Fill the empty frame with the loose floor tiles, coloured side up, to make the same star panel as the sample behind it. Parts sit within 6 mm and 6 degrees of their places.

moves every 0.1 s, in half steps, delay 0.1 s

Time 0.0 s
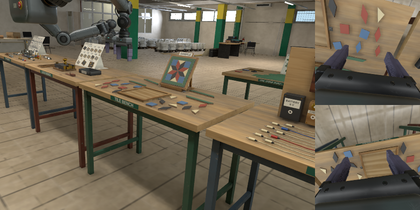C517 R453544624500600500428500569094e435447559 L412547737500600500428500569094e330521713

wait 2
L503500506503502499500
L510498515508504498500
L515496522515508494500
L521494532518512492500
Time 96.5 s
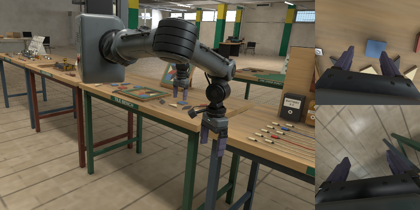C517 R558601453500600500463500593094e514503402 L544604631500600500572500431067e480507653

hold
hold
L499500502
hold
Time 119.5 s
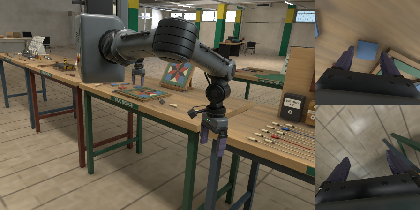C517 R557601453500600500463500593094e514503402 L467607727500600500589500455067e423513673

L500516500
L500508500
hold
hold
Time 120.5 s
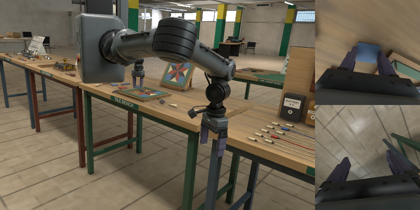C517 R557601453500600500463500593094e514503402 L467609727500600500589500455053e423514673

L500488500500500500490
L500466500500500500490
L509456489500504500500
L520462468500510500500
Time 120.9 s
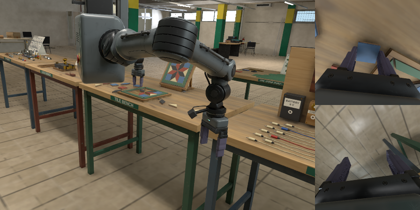C517 R557601453500600500463500593094e514503402 L467606727500600500589500455052e422513673

L534478439500518500500
L547492416500526500500
L550500411499528502500
L549502422497526501500e504492500
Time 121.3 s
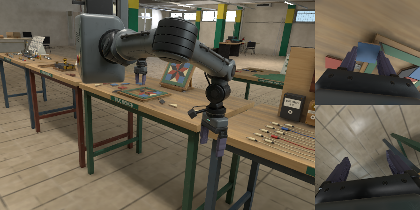C517 R557601453500600500463500593094e514503402 L475601712500600501581501441052e417512673

L537506438498520499500e507490499
L526510457498514499500e506496501
L513512473498508499500
L506506490
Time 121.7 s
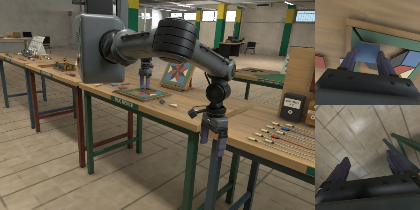C517 R557601453500600500463500593094e514503402 L482602701500600500573500431052e419511673

L501500498500500500500
hold
hold
L499502502
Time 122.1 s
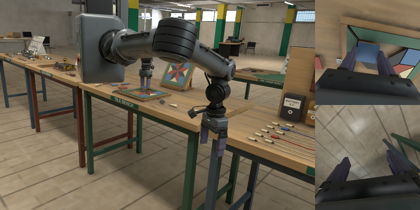C517 R557601453500600500463500593094e514503402 L483603700500600500572500431052e419511673

L499506502
L499510502
L500512500
L500510500
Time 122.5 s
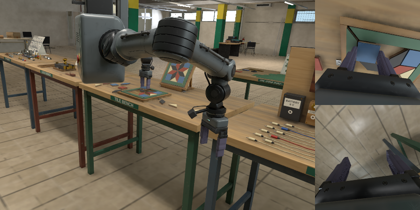C517 R557601453500600500463500593094e514503402 L483604700500600500572500431052e419512673

L499508502
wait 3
L500500500500500500515
hold
hold
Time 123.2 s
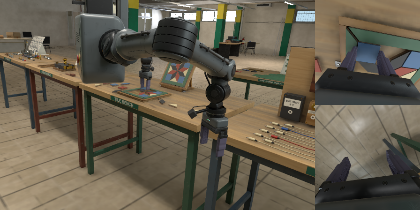C517 R557601453500600500463500593094e514503402 L483606700500600500572500431052e420512673

hold
hold
hold
L500494500
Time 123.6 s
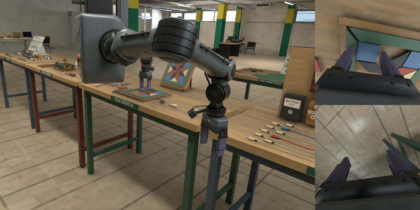C517 R557601453500600500463500593094e514503402 L483606700500600500572500431067e420512673

L500484500
L486482508
L461488520500502500500
L434496536500506500500
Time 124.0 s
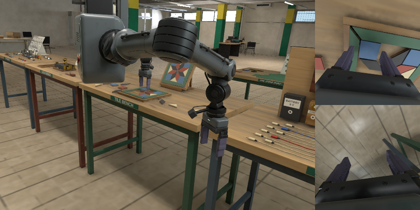C517 R558601453500600500463500593094e514503402 L480603701500600500572500430067e418512673

L410498550500508500500
L399500558500510500500
L396500558500510500500
L396500558500508500500
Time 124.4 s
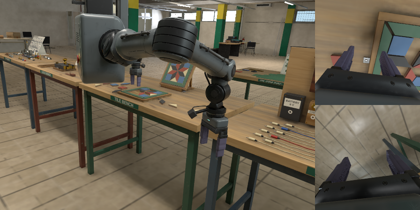C517 R557601453500600500463500593094e514503402 L461603712500600500567500426067e406515671

L396500558502508501500
L393502559502510501500
L395500560500510500500
L402502555499508502500
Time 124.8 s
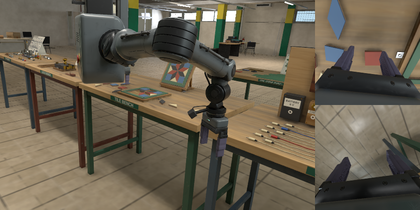C517 R557601453500600500463500593094e514503402 L437603725501600500562500421067e396518668

L415506549502508501500
L435510539502506501500
L453514526502504501500
L475512516
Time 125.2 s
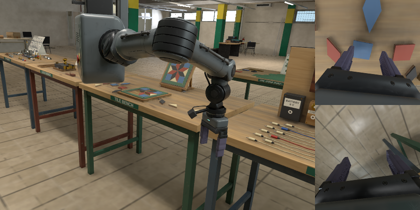C517 R557601453500600500463500593094e514503402 L420604735500600500558500418067e396518668

L489506508
hold
hold
hold
hold
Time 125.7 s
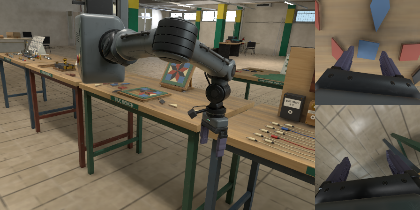C517 R557601453500600500463500593094e514503402 L418605736500600500557500418067e397518669

L501508498500502500500
L501518498
L501520498
L500514500
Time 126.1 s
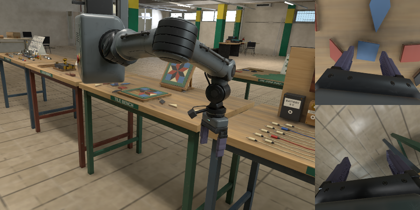C517 R557601453500600500463500593094e514503402 L418608736500600500556500417067e398518669

L500508500
hold
hold
hold
L500500500498500499460
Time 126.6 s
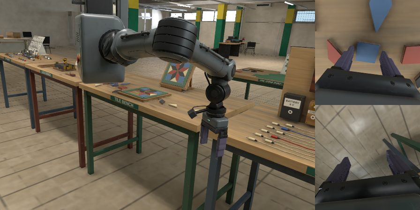C517 R557601453500600500463500593094e514503402 L418609736500600500556500417067e398518669

L500500500498500499460
L500500500500500500460
L500500500
L500500500500500500460
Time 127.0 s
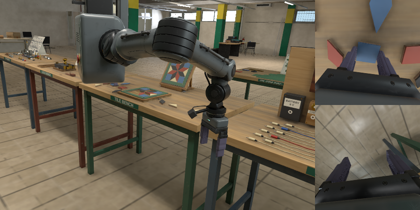C517 R557601453500600500463500593094e514503402 L418609736500600500557500418053e398518669

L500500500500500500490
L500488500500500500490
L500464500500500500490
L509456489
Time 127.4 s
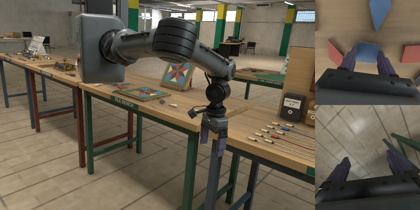C517 R557601453500600500463500593094e514503402 L418607736500600500556500417052e398518669

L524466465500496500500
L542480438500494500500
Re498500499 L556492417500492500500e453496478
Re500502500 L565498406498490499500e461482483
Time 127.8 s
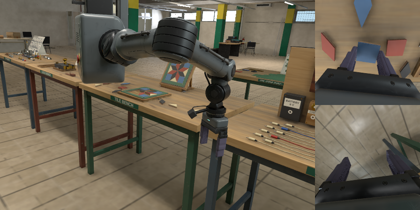C517 R557601453500600500463500593094e514503402 L425601727500600501559501419052e390519666

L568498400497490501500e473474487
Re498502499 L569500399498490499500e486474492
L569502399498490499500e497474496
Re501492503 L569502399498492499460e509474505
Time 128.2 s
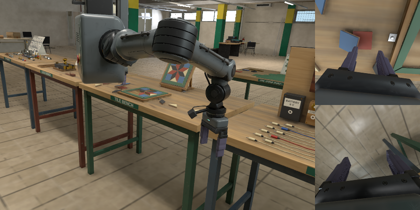C517 R557601453500600500463500593094e514504402 L439600705500600501565501424043e383514662

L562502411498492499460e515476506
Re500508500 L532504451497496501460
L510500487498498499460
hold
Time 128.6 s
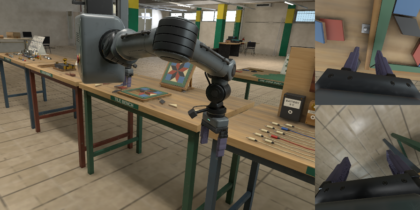C517 R558601453500600500463500593094e514503402 L449601690500600501568501427036e385510663

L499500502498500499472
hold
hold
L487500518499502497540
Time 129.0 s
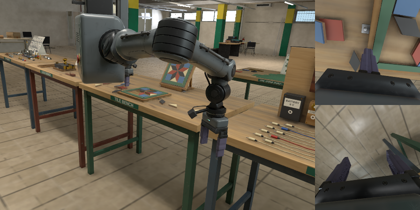C517 R557601453500600500463500593094e514503402 L449600691500600500568500427000e385510663

L474502538497504494540
L461502556493506492540
L454502570492506489540
L450502577493506487540
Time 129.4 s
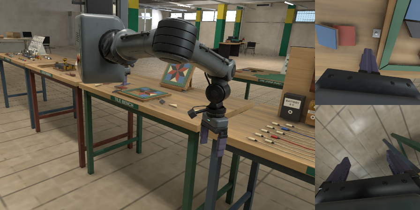C517 R557601453500600500463500593094e514503402 L443601700505600496566494425000e383509662

L449502575493508487540
L456502567493508487540
L463500557497506489540
L472502542497502494540
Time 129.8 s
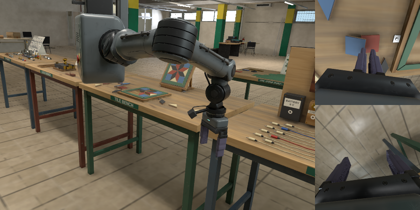C517 R557601453500600500463500593094e514503402 L432601716515598491561483422019e385509663

L483502527497502496537
L492502514
hold
hold
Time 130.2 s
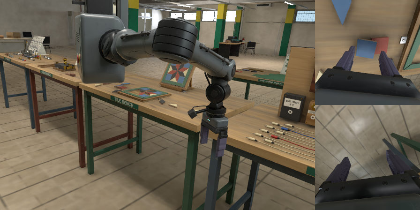C517 R557601453500600500463500593094e514503402 L429602721517598489559481422063e388510664

hold
L499514502492500502500
L498526503484498505500
L503522502486498504500
L504514497
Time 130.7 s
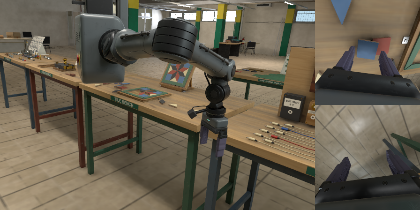C517 R557601453500600500463500593094e514503402 L429604721516597483560477423063e393513667

L499512497
L499512497
L501508498
hold
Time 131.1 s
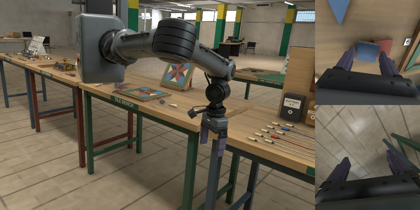C517 R557601453500600500463500593094e514503402 L429607721515597481560476424063e396515668

hold
L499500502503498495500
L500500500505496491500
L497500498504498493500
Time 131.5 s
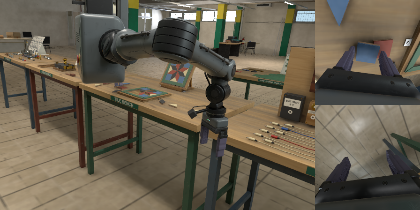C517 R558601453500600500463500593094e514503402 L430608721516597482560476424063e395514668

hold
L502498501
hold
L500500500500500500460
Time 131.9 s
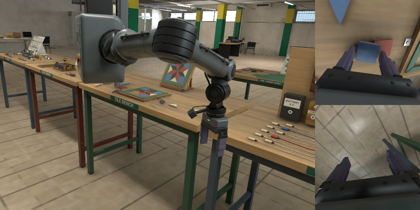C517 R557601453500600500463500593094e514503402 L429608721520597484560475424063e392513666

L500500500500500500460
L500500500500500500460
L500500500500500500460
L500500500500500500490
